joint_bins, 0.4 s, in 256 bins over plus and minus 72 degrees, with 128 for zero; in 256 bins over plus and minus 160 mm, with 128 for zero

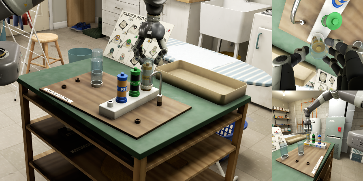R joints -1 52 26 69 -43 77 -149, 710 184 201, -3 0 -100, -90 44 3, 52, tips 0 -35 175, 30 27 177, 0 41 179, -30 28 177. Torso joints 880. Base. Camera 280 -1326 754, 22 88 -41, 97 -22 5

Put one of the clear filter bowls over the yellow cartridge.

128 128 128 128 128 127 129 63 128 128 128 128 127 127 128 128 128 128 128 128 128 128 128 128
